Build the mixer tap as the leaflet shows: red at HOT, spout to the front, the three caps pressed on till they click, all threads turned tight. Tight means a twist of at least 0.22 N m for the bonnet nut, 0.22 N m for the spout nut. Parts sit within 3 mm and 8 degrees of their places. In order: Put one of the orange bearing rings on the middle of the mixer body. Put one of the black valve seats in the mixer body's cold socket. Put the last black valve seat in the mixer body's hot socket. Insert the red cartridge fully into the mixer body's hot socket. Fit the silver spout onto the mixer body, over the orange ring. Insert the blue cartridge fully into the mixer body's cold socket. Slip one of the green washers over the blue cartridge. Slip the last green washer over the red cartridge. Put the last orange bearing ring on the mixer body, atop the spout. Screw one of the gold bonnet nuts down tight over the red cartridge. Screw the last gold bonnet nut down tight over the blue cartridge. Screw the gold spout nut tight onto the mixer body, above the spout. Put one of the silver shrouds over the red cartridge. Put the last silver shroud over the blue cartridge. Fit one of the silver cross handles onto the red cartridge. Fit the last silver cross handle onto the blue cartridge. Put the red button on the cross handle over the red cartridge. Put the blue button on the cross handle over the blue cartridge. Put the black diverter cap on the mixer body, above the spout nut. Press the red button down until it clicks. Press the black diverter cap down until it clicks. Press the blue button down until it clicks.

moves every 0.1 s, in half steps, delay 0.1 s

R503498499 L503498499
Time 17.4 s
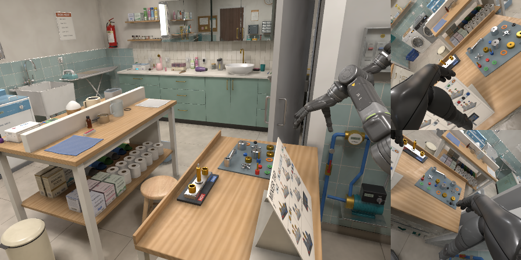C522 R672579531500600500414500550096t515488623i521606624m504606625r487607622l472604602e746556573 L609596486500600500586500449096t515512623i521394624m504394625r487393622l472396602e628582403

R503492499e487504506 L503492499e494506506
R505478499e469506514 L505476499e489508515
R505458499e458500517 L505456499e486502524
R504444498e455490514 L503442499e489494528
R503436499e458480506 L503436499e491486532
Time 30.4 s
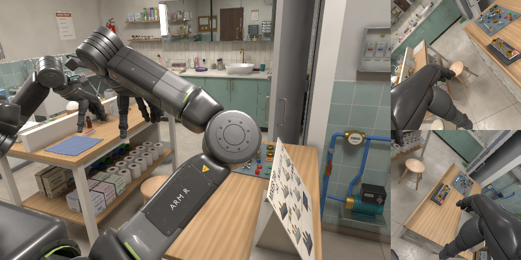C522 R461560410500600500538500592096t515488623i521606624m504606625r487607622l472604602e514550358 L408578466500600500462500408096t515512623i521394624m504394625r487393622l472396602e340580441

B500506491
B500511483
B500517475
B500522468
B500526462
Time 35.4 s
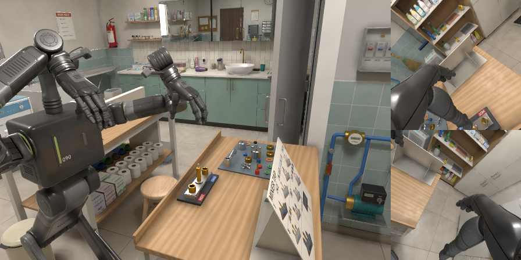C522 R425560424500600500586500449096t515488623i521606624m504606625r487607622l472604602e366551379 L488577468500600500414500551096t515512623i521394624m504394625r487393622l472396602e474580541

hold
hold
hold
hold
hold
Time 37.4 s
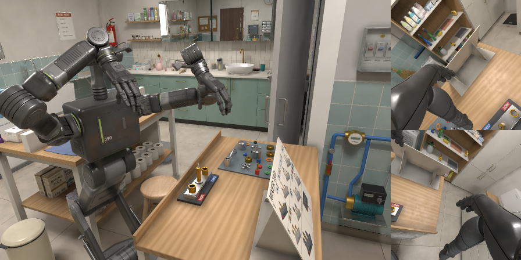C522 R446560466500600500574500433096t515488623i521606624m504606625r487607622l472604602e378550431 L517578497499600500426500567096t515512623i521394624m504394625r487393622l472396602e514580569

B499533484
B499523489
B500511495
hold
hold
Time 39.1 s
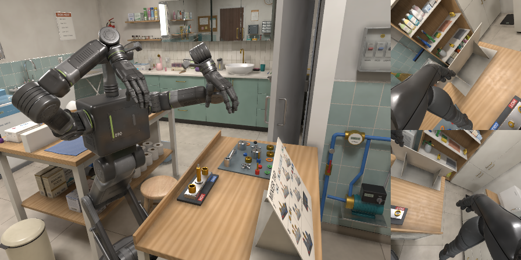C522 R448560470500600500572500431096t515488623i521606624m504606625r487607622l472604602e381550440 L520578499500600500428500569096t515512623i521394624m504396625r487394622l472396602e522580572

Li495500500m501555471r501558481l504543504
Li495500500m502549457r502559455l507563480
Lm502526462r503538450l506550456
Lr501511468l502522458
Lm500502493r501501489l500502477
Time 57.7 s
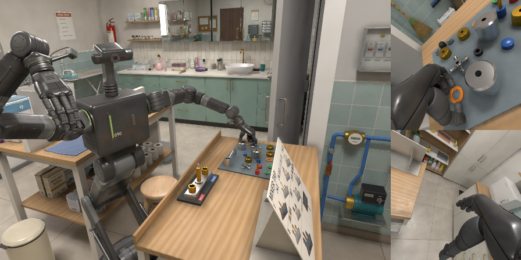C522 R408560425500600500572500431096t515488623i521606624m504606625r487607622l472604602e334565437 L573676616500600499410501544021t516481606i517433607m506456575r490460566l479461560e484603658

Lt500497500i500502500m500500499r500500499l500500499
Lt501495500i501504499m500500497r500500497l501500497
L496510502t501494499i501506498
L497506501t501496500i501506499m500500497r500500497l501499497
L499502502m500500497r500500497l501500497
L500498500t501497499m500500497r500500497
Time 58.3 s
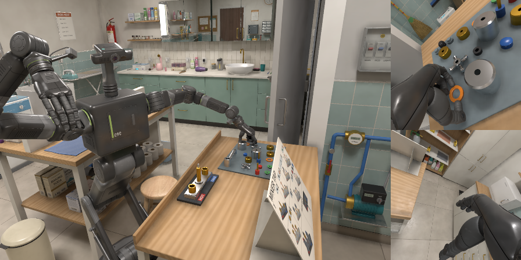C522 R408560425500600500572500431096t515488623i521606624m504606625r487607622l472604602e334565437 L572675616500600500410500545019t516478607i517432607m506456570r490460562l479460556e484603658

L500492500t501496498i501507498m500500497r500500497l500500498
L498486499
L498482499t499496498i501508497m500500497r500499497l500500498
L499478497
L501476498m500500497l500499498
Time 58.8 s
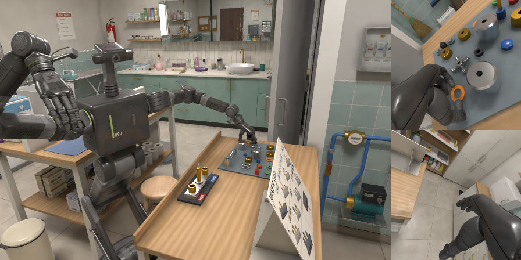C522 R409560425500600500572500431096t515488623i521606624m504606625r487607622l472604602e334565437 L572673616500600500410500544018t517477607i517432608m506456566r491459558l479460553e483603658

L501476498
L499482497t499497498m500499498r499499499
L499488497
Lm500499499l500499499
Lr500499499
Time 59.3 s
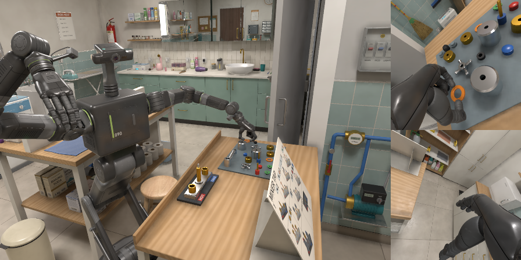C522 R409560425500600500572500431096t515488623i521606624m504606625r487607622l472604602e334565437 L572669616500600500410500545019t517477607i517432608m506455563r490458557l478459551e482603659

hold
L501496498
L500480496500502500500
L496462491500506500500
L482442471500514500500e487504506
L465434448500520500500e484508507
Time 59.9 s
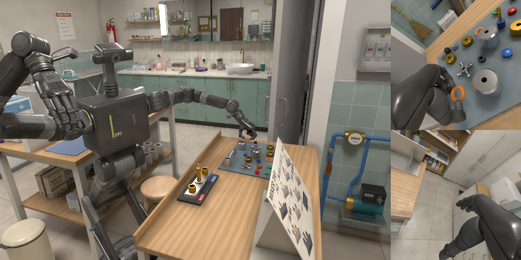C522 R409560425500600500572500431096t515488623i521606624m504606625r487607622l472604602e334565437 L570662614500600500413500549019t517477607i517432608m506455563r490458556l478458551e481603660

L449444420500522500500e487504506
L437462404500520500500e494500503
L432478397501518503500e503496499
L431480394499520502500e510498494
L431484394501520503500
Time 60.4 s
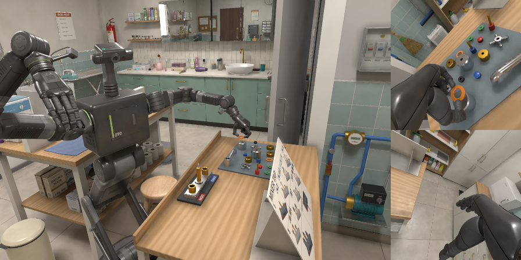C522 R408560425500600500572500431096t515488623i521606624m504606625r487607622l472604602e334565437 L557655594499600500421500562019t517477607i517432608m506455563r490458556l478458551e480604660

L431484396500520500500
L431482396500520500500
L431482396499520502500t498497498r500499499
L431480394499520502500e546486471
L433482395499518502500e552486465
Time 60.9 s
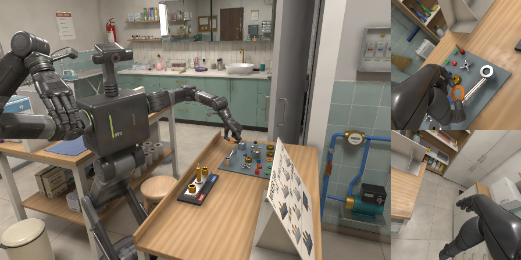C522 R408560425500600500572500431096t515488623i521606624m504606625r487607622l472604602e334565437 L539650567499600500433499575019t517477607i517432608m506455563r490457556l478458551e487600656

L433482395499518502500e558482459
L432482397499520502500e563476451
L432482397500520500500
L431482396500520500500
L431482396500520500500
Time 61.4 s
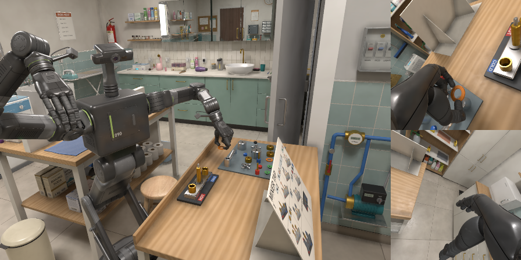C522 R409560425500600500572500431096t515488623i521606624m504606625r487607622l472604602e334565437 L525647545499600500444499583019t516477607i517432608m506455563r490457556l478458551e502595644

L431482396499520502500e568464410
L432482397499518502500e564458401
L431480399499518502500
L431482399500520500500
L432482401500520500500
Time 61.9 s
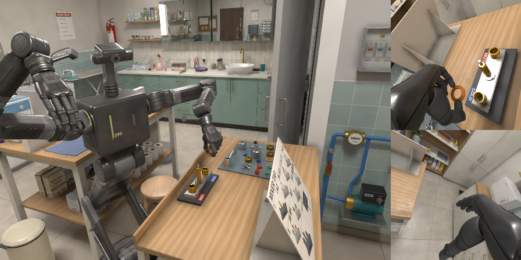C522 R409560425500600500572500431096t515488623i521606624m504606625r487607622l472604602e334565437 L507642519499600501460499592019t516477607i517432608m506455563r490457556l478458551e517586620

L440492411499518502500
L453502429499514502500e520480412
L471518458
L488528484
L499526502
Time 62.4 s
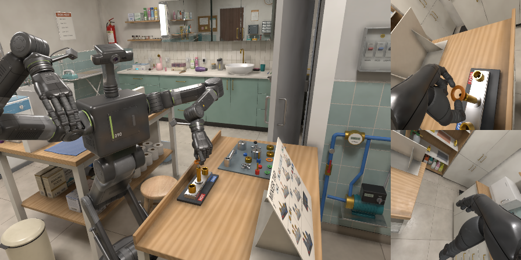C522 R408560424500600500572500431096t515488623i521606624m504606625r487607622l472604602e334565437 L499644506498600501467498594019t516477607i517432608m506455563r490457556l478458551e522583601

hold
hold
hold
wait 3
L500500504
hold
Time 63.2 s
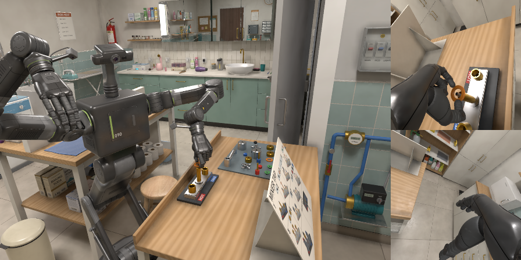C522 R409560424500600500572500431096t515488623i521606624m504606625r487607622l472604602e334565437 L499646507498600501467499594019t516477607i517432608m506455563r490457556l478458551e523584602

hold
Lt498497497
L502498501
hold
L502500501t498500499i501506498
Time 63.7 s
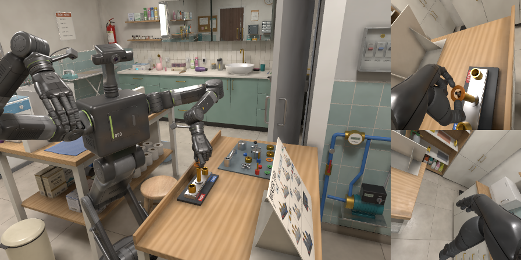C522 R409560424500600500572500431096t515488623i521606624m504606625r487607622l472604602e334565437 L499646507498600501467499594018t516477606i517432608m506455563r490457556l478458551e523584602

L502504501t499501499i501504498m500500501r500500501l500500501
L502510501i501505498m500501502r500501502l501501502
L502514501498500499500r500501503
L502518501i500503499m500501502l501501502
L499524502
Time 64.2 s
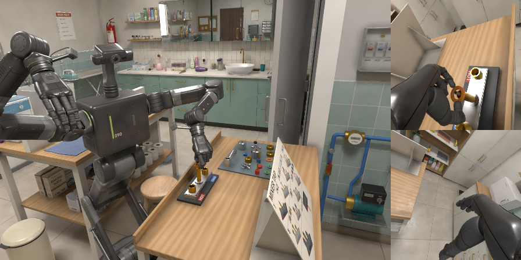C522 R409560424500600500572500431096t515488623i521606624m504606625r487607622l472604602e334565437 L499648507498600500467499594019t515479606i517433607m506456565r490458558l479459553e523585602

L499526502
L499526502t501498499i501504499m500500501r500500501
L501520503
L501510503r499500500
Lt500498500m500500499
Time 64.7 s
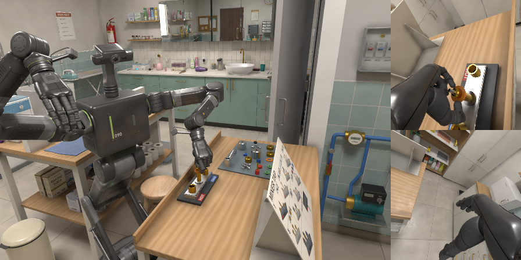C522 R409560424500600500572500431096t515488623i521606624m504606625r487607622l472604602e334565437 L499654507498600500467499594019t516478606i518433608m506456567r490458559l479460554e523588601

Lr500500499l500500499
hold
hold
Lt500500499i500501500l500500501
L499496502t500501500i500499500r499500501l500500501
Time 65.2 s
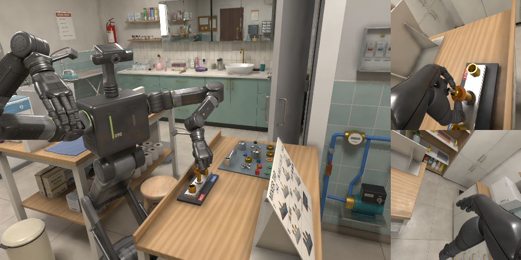C522 R409560424500600500572500431096t515488623i521606624m504606625r487607622l472604602e334565437 L499654507498600500467499594018t516478607i518433608m506456566r490458558l478460553e523588601

Lt500502500
Lt500503500i500498500
Lt499505500i499492500m500500503r500500502l501500501
L502496501t499506502i498490500m500500506l501501503
L502482501t500503500m500500506r500499503l501501504
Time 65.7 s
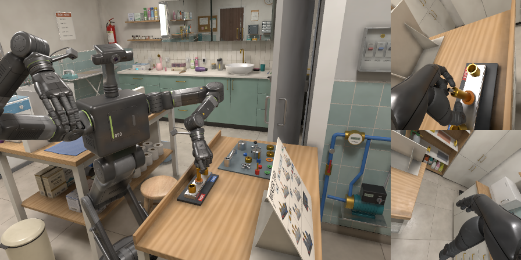C522 R409560424500600500572500431096t515488623i521606624m504606625r487607622l472604602e334565437 L499654507498600500467499594027t515483607i517426608m506456569r490458561l478460555e523588601

L500464500m500500505r500500502l500501504
L500446500r500500502l500500502
L501436503m500500502r500500502l500500502e493464508
L510436515500498500500r500500502e491468525
L522444531500496500500
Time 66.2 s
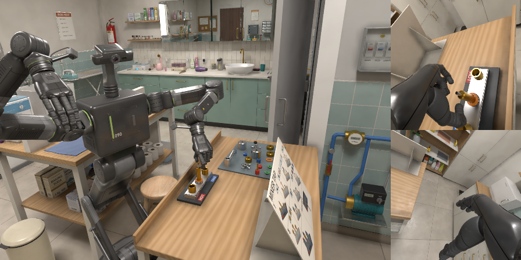C522 R409560424500600500572500431096t515488623i521606624m504606625r487607622l472604602e334565437 L499644507499600500467500594030t516484607i516422608m506456574r490458564l478461559e522582604

L542470556500492500500r500501501
L561494579500492500500
L571508593498490499500
L573512597498490499500r500501501
L572512596499490497500
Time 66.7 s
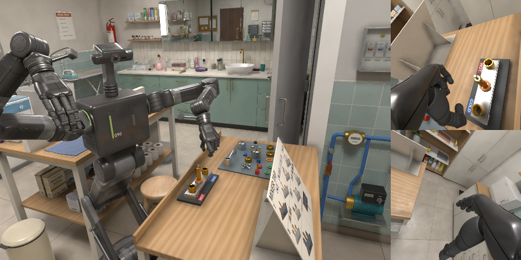C522 R409560425500600500572500431096t515488623i521606624m504606625r487607622l472604602e334565437 L513640525499600499460501592030t516484607i516422608m506456574r490459566l478461560e514588626

L573512594501490498500
L571512593501492498500
L573512594500490500500
L573512594498490499500
L573512594498490499500
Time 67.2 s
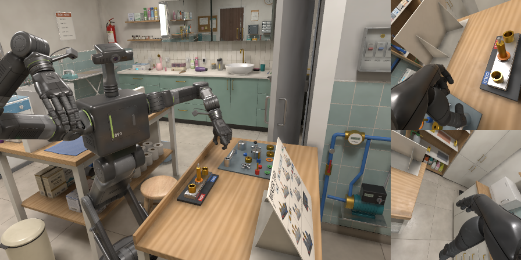C522 R409560425500600500572500431096t515488623i521606624m504606625r487607622l472604602e334565437 L529643547500600498453502588030t516484607i516422608m506456574r490460566l478461560e500596646

L574510595499492497500e444526546
L573510594501492498500e454524536
L574510593501490498500e461522528
L574512593500490500500e467516522
L574512593498490499500e471516518
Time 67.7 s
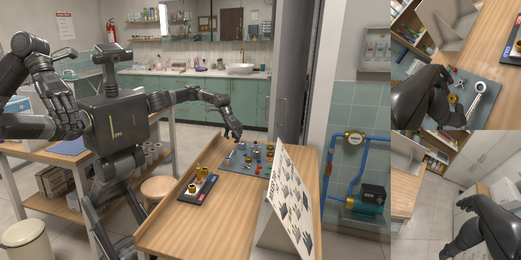C522 R409560425500600500572500431096t515488623i521606624m504606625r487607622l472604602e334565437 L545645568501600498447503585030t516484607i516422608m506456574r490460566l478461560e489601655

L572512592499492497500e480514511
L571514593501490498500
L571510593501490498500
L573510594500490500500
L574510593499490497500
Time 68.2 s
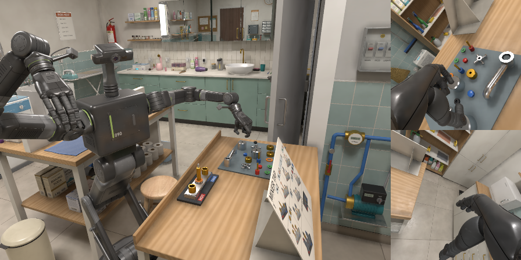C522 R409560425500600500572500431096t515488623i521606624m504606625r487607622l472604602e334565437 L562648590502600497441504581030t516484607i516422608m506456574r490460566l478461560e486603657

L573512590499490497500e511500493
L573512590501490498500e520504486
L569510588500492500500e526496483
L563508580501492498500e530492480
L549508563501494498500
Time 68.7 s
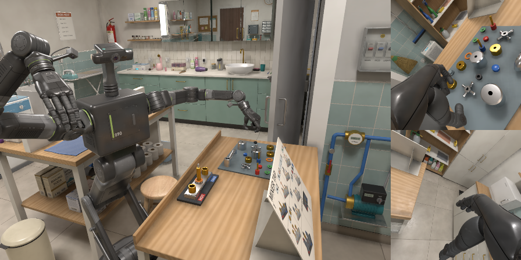C522 R409560425500600500572500431096t515488623i521606624m504606625r487607622l472604602e334565437 L580652614503600496435505576030t516484607i516422608m506456574r490460566l478461560e490602654

L535502543501496498500
L519502523
L506498506501498498500
hold
hold
